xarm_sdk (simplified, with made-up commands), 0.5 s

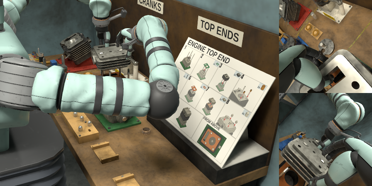R 456 80 1087, 0 45 -89, -1 89 45, 53, tips 13 6 105, 20 72 106, 5 72 105. L 455 230 1028, -1 -45 -89, -11 -89 45, 10, tips 11 -29 102, 22 -52 104, 4 -52 104. Base. Camera -16 -945 1477, 42 80 -44, 89 -46 2
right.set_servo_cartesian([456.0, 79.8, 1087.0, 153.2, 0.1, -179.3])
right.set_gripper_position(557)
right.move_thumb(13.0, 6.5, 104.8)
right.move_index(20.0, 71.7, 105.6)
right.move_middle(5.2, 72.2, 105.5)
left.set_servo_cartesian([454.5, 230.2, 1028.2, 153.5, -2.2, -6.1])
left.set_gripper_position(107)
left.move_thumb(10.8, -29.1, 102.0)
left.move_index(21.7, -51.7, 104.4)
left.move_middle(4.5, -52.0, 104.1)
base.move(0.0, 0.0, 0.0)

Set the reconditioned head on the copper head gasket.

right.set_servo_cartesian([435.2, 100.4, 1071.0, 153.0, -0.2, -188.6])
right.set_gripper_position(560)
right.move_thumb(13.1, 6.1, 104.7)
right.move_index(20.1, 71.5, 105.6)
right.move_middle(5.2, 72.1, 105.0)
left.set_servo_cartesian([453.7, 230.6, 1032.2, 152.0, -2.1, -6.0])
left.set_gripper_position(0)
left.move_thumb(14.7, -50.8, 93.4)
left.move_index(17.2, -33.1, 95.8)
left.move_middle(4.2, -30.6, 91.7)
base.move(0.1, -0.1, 0.0)
